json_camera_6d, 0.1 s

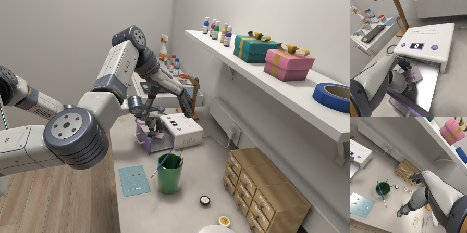R -27 -14 689, -10 86 49, 96 -6 29, 96, tips 15 -12 123, 21 106 124, 4 106 125, -13 107 122, -28 104 102. L -89 80 1140, 13 89 43, -31 45 -84, 42, tips 15 -19 125, 24 -76 125, 6 -76 125, -10 -43 56, -22 -42 51. Camera 689, 10 -87 -49
{"right": {"position": [-0.027, -0.014, 0.689], "rotation": [-0.278, -0.499, 0.821, 0.956, -0.058, 0.288], "gripper": 0.096, "thumb": [0.015, -0.012, 0.123], "index": [0.021, 0.106, 0.124], "middle": [0.004, 0.106, 0.125], "ring": [-0.013, 0.107, 0.122], "little": [-0.028, 0.104, 0.102]}, "left": {"position": [-0.089, 0.080, 1.140], "rotation": [0.943, 0.024, -0.332, -0.307, 0.451, -0.838], "gripper": 0.042, "thumb": [0.015, -0.019, 0.125], "index": [0.024, -0.076, 0.125], "middle": [0.006, -0.076, 0.125], "ring": [-0.010, -0.043, 0.056], "little": [-0.022, -0.042, 0.051]}}

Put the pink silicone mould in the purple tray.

{"right": {"position": [-0.027, -0.014, 0.689], "rotation": [-0.277, -0.499, 0.821, 0.956, -0.058, 0.288], "gripper": 0.096, "thumb": [0.015, -0.012, 0.123], "index": [0.021, 0.106, 0.124], "middle": [0.004, 0.106, 0.125], "ring": [-0.013, 0.107, 0.122], "little": [-0.028, 0.104, 0.102]}, "left": {"position": [-0.090, 0.094, 1.148], "rotation": [0.943, 0.023, -0.332, -0.306, 0.452, -0.838], "gripper": 0.028, "thumb": [0.016, -0.032, 0.122], "index": [0.023, -0.067, 0.124], "middle": [0.006, -0.071, 0.124], "ring": [-0.010, -0.043, 0.056], "little": [-0.022, -0.042, 0.051]}}
